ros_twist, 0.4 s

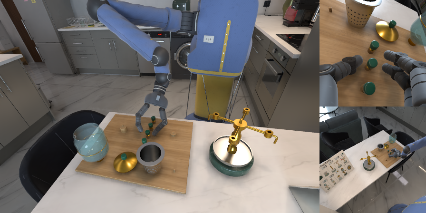R 817 -185 836, 76 -1 -64, 24 -93 29, 42, tips 0 -32 176, 15 32 178, -15 32 178. Base. Camera 1258 102 1343, -72 -36 -59, -40 92 -7

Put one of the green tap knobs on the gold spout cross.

twist: {linear: {x: 0.004, y: 0.000, z: -0.007}, angular: {x: 0.00, y: 0.00, z: 0.00}}
gripper: {position: 0.018}
thumb: {thumb_x: 0.000, thumb_y: 0.012, thumb_z: -0.004}
index: {index_x: 0.000, index_y: -0.011, index_z: -0.003}
middle: {middle_x: 0.000, middle_y: -0.010, middle_z: -0.003}
cmd_vel: {linear: {x: 0.000, y: 0.000}, angular: {z: 0.000}}
